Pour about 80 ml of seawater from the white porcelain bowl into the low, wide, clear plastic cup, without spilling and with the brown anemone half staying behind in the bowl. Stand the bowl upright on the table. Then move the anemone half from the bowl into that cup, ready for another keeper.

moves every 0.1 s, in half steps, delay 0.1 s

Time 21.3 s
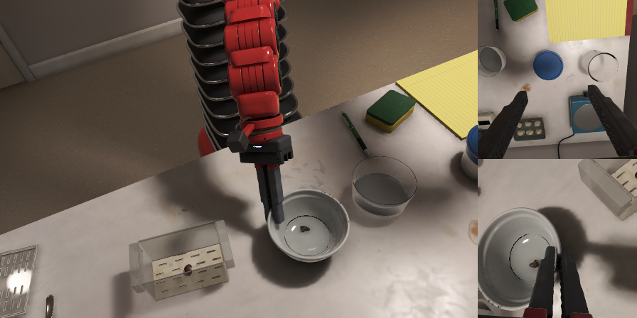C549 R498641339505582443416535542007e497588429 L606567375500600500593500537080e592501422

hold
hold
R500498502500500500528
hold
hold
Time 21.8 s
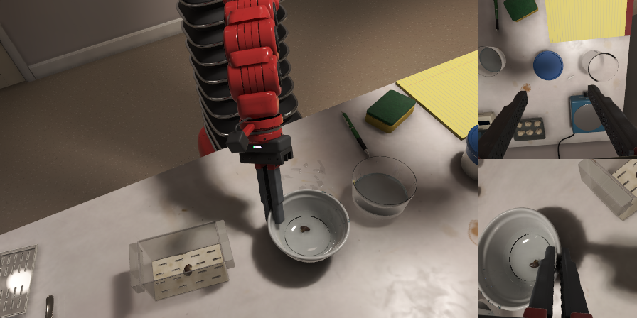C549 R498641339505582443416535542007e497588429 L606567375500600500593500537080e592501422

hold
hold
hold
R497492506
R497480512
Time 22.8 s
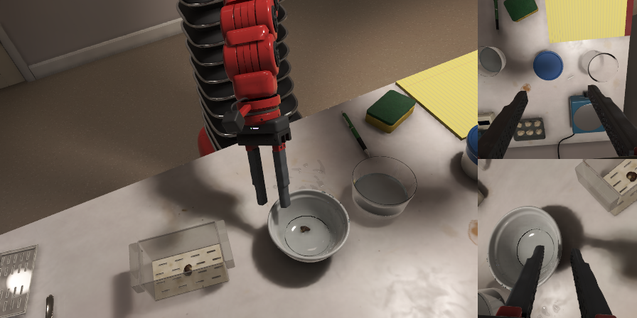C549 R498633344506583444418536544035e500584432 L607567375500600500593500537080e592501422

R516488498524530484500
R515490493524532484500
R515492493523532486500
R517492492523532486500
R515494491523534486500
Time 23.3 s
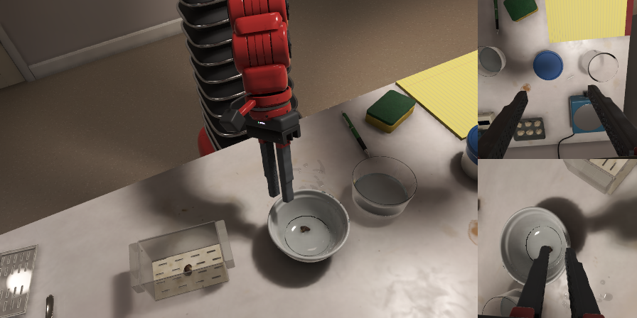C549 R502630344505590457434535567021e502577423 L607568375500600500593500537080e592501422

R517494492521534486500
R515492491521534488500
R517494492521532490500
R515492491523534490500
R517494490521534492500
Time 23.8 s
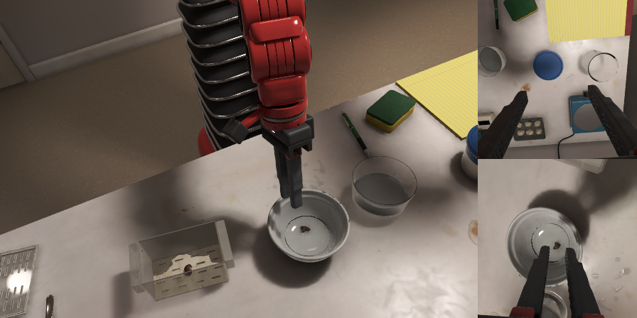C549 R506630342503596472457527586021e498570410 L606567375500600500593500537080e592501422

R517494492521534492500
R515494493521534494500
R515494495521532494500
R511494495518528496500
R510492497513520495500
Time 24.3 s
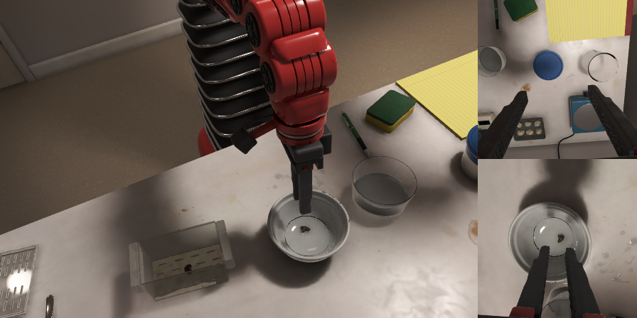C549 R510629339502599487483513598021e491562395 L606567375500600500593500537080e592501422

R506492499506514497500
hold
hold
R500496502
hold
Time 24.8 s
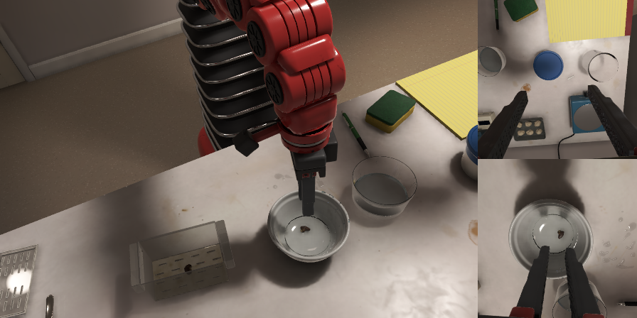C549 R511629338502600493494507600021e489558389 L606567375500600500593500537080e592501422

hold
R498504502502494500500
R498514502502490500500
R498532502504480500500
R498548502504472500500
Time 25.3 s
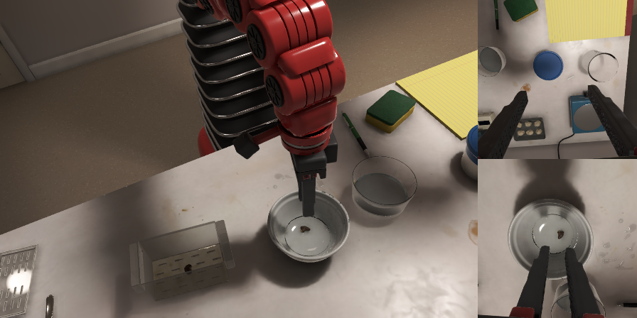C549 R511629338502600494492507599021e488557388 L607567375500600500593500537080e592501422

R496558504504472500500
R494562503504478500500
R496560504502486500500
R498552504
R500538502
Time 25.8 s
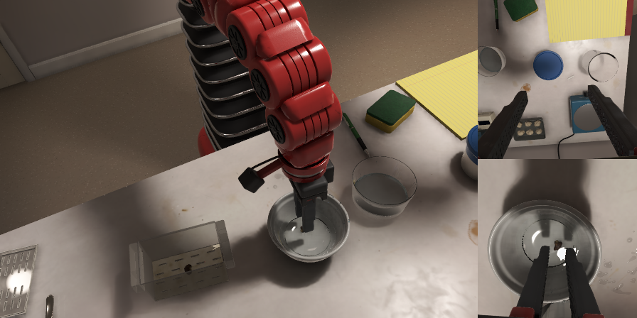C549 R510643339502600498473502596021e487556382 L606567375500600500593500537080e592501423

R500526504
R498512502
hold
hold
hold
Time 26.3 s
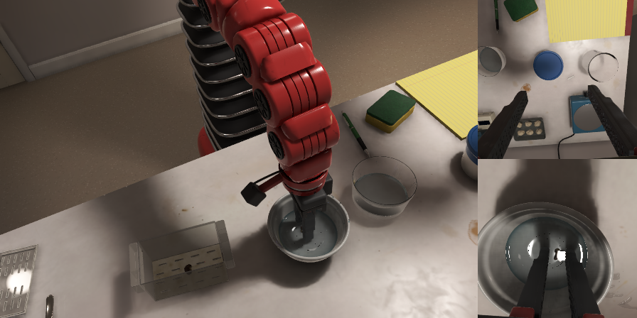C549 R510649338503600498473503596021e490559381 L606567375500600500593500537080e592501422

hold
R497496506
R497498506500500500488
R497502506
R498506504
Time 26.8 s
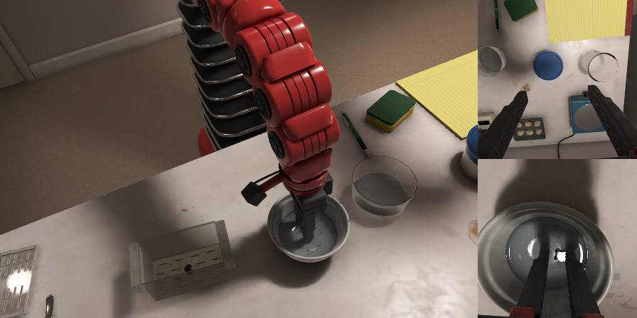C549 R511649338502600498472503596021e490559381 L607567375500600500593500537080e592501422

R499504506500500500497
R499500506
R499492506500500500506
R497482506
R497472506
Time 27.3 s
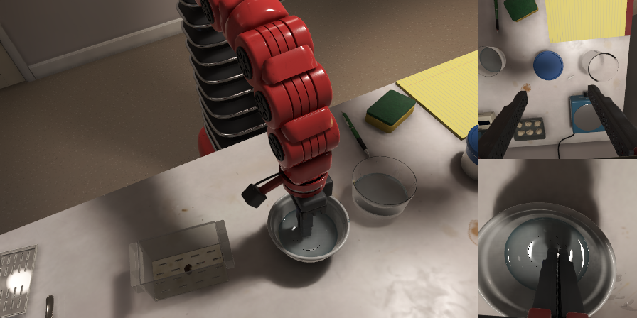C549 R511650338502600498473503596002e491560381 L606567375500600500593500537080e592501422

R495464506
R497460506
R497458506
R497458506
R497456506
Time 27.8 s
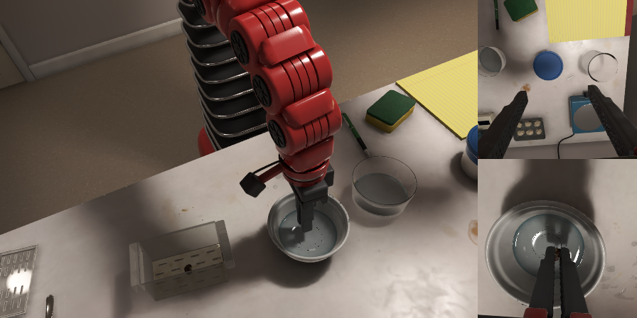C549 R511644338502600497473503596006e487555381 L607567375500600500593500537080e593501423

R497446506e492478503
R499440506
R498446504
R497462506
R500478504
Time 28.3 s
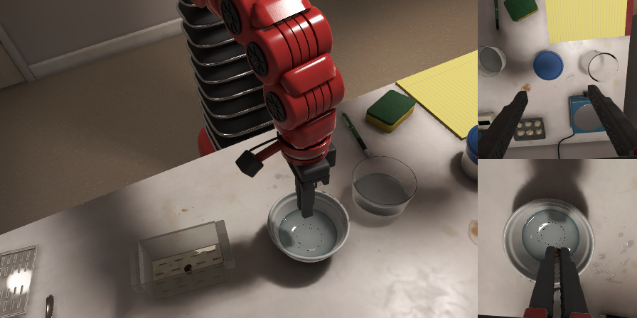C549 R510632338502600497473503596006e485549382 L606567375500600500593500537080e592501422

hold
hold
hold
hold
hold
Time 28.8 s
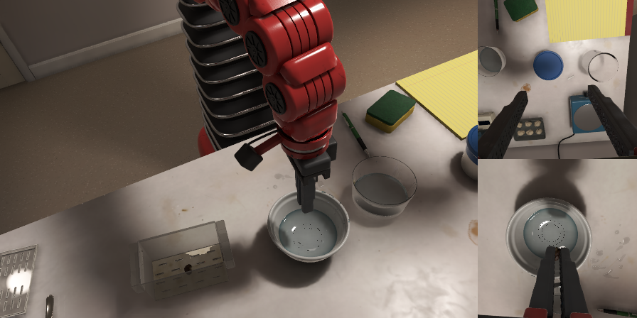C549 R511629339502600498473503596006e485548382 L606567375500600500593500537080e592501422

hold
R500498504
hold
hold
hold
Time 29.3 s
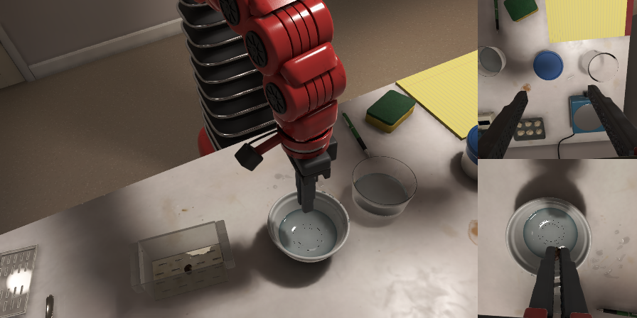C549 R511629339502600498472503596006e485548382 L606567375500600500593500537080e592501422

R507498509498500500500
R519498514
R542500526496500500500
R561500534494500499500
R580502546492500499500
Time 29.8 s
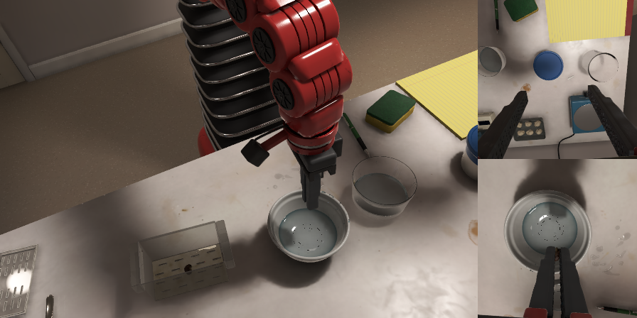C549 R514629340502600497473504596006e486548384 L606567375500600500593500537080e592501422

R592502549492500499500
R597504553492500499500
R597504553490500499500
R590502549490500501500
R580502544492500499500
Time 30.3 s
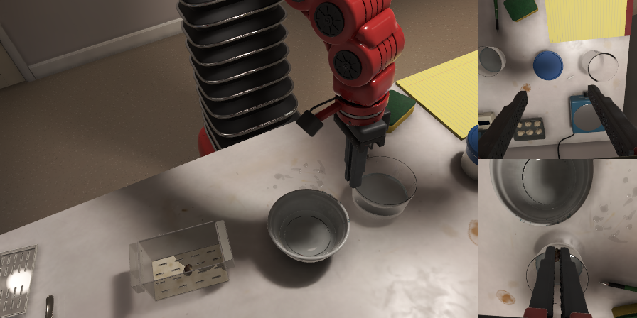C549 R534631351503600491473510596006e499549392 L607567375500600500593500537080e592501422

R559500534494500499500
R540500524
R519498512
hold
hold
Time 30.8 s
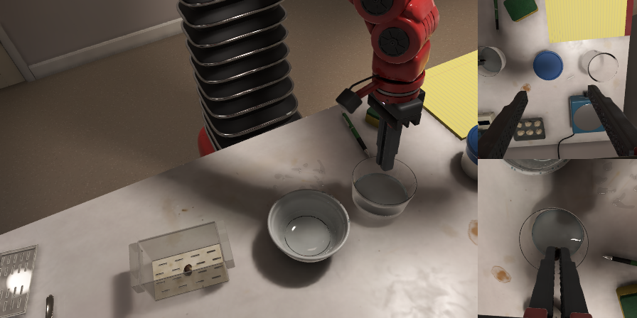C549 R547631357503599486473514595006e508549398 L607567375500600500593500537080e592501422

hold
R498510502
R498526500
R498548498
R499562494
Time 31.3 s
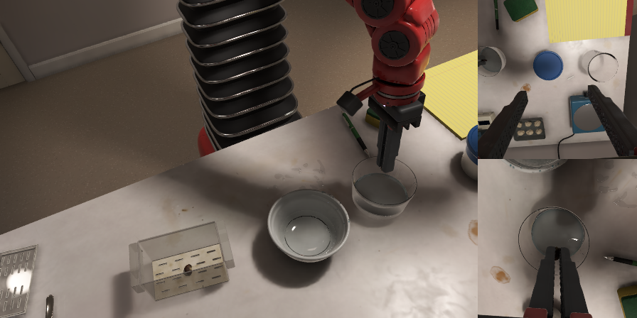C549 R547633357503599486473514595006e509551397 L607567375500600500593500537080e592501422

R499564494
R499558494
R498542498
R498528500
R498512500
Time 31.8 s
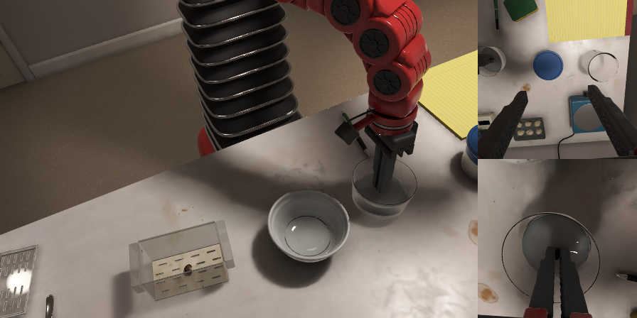C549 R547647356502599487472513595006e512559396 L607568375500600500593500537080e592501422

R498504502498500500500
R498498502
hold
hold
R498498502500500500514
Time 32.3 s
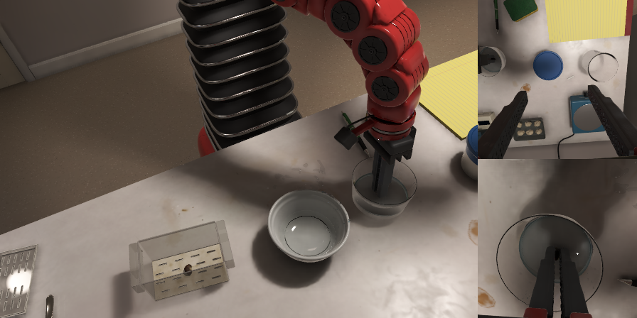C549 R547649356502599486473514595006e512560397 L607567375500600500593500537080e592501422

hold
hold
hold
hold
hold
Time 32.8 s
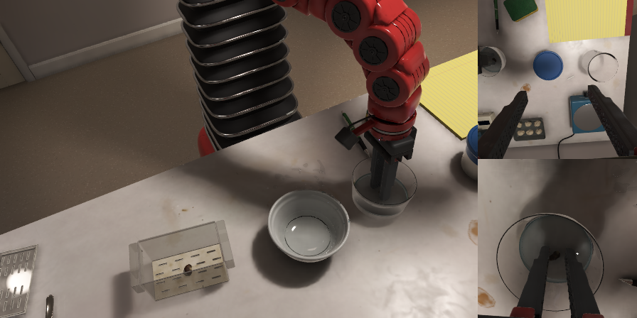C549 R547649356502599486472514595020e513560397 L607567375500600500593500537080e592501422

R498490504
R498480504
R498468504
R498460504e494484501
R498454502
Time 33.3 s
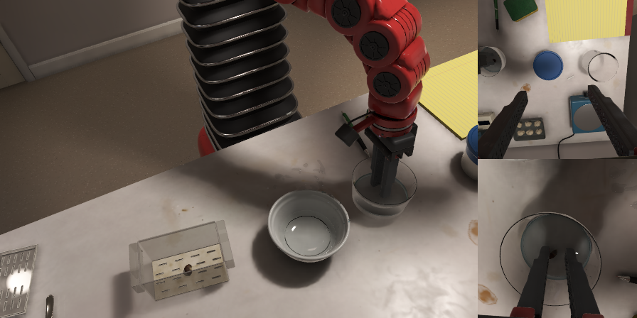C549 R547647356502599486473514595020e512558397 L607568375500600500593500537080e592501422

R498452504
R495448508
R495436510
R491424515
R479420526
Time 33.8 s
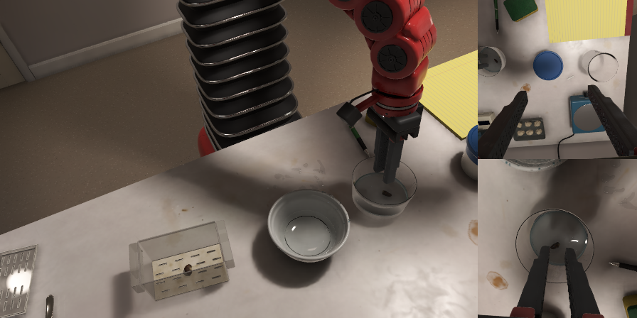C549 R547637356502599486473514595020e509552397 L607568375500600500593500537080e592501422

R492424525498496498500e481482528
R507438515496492496500e508522545
R493466513500498498500e537562560
R468494521504504504500e540564560
R458502524505508507500e528542549
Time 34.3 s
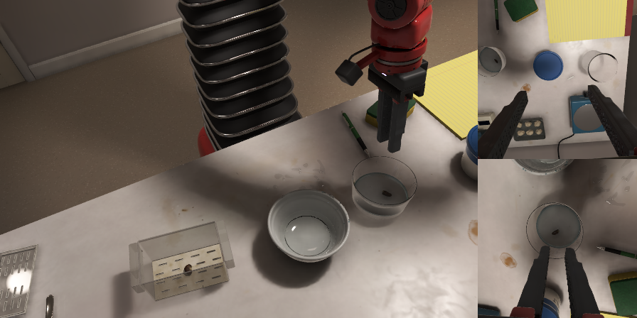C549 R547620360506599484470517594020e507551405 L606567375500600500593500537080e593501422

R468496523e517518532
R480486516e512504521
R487484515e512502519
R486484517500500502525e514502519
R482482518e518504522
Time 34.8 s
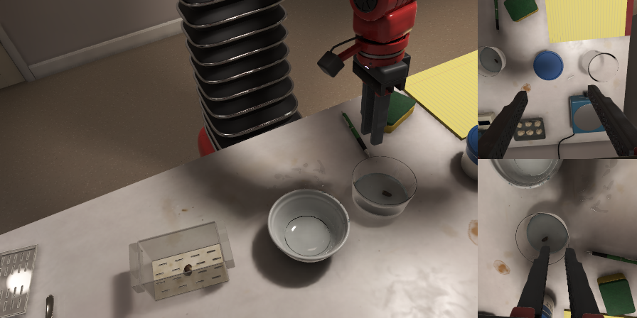C549 R541619364503599486473514595020e512556415 L606567375500600500593500537080e592501422

R480478520e519504528
R482482516e516504520
R489488511e509502509
Re502500498
hold
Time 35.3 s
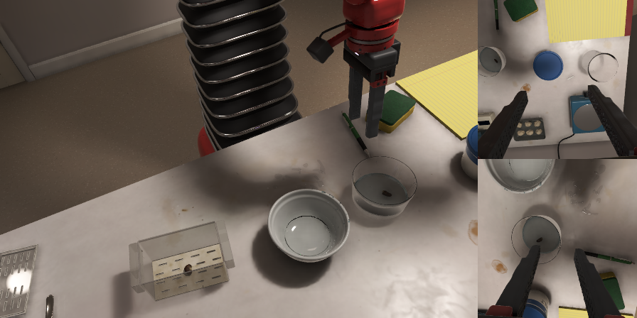C549 R538615367503599486473514595045e516557421 L607567375500600500593500537080e592501422

hold
hold
hold
hold
hold
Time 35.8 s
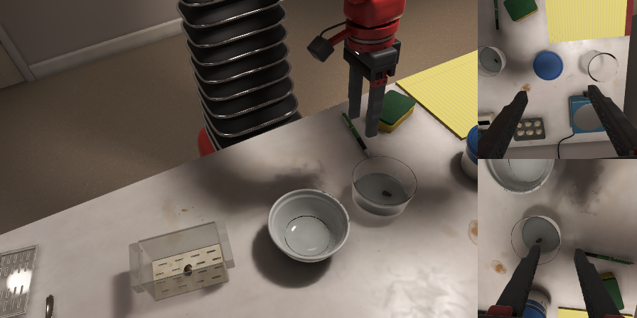C549 R538615367502599486473514595045e516556421 L607567375500600500593500537080e592501422

hold
hold
hold
hold
hold
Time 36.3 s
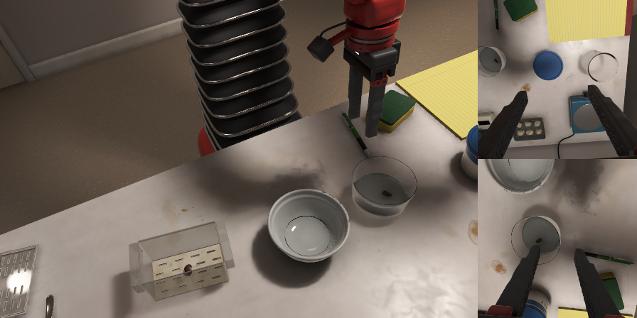C549 R538615367502599486473514595045e516556421 L607567375500600500593500537080e592501422

hold
hold
hold
hold
hold
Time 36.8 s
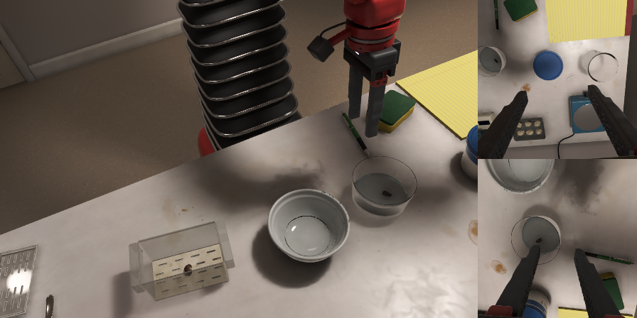C549 R538615367502599486473514595045e516556421 L607567375500600500593500537080e592501422

hold
hold
hold
hold
hold
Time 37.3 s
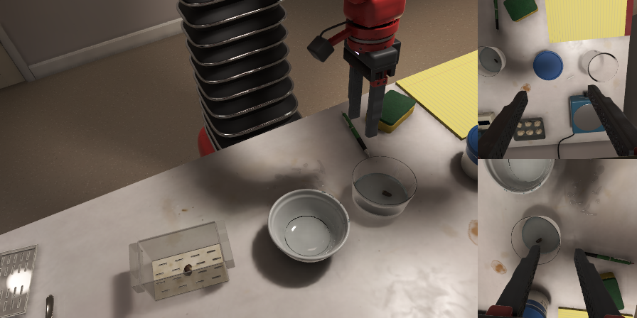C549 R538615367502599486473514595045e516556421 L607567375500600500593500537080e592501422

done
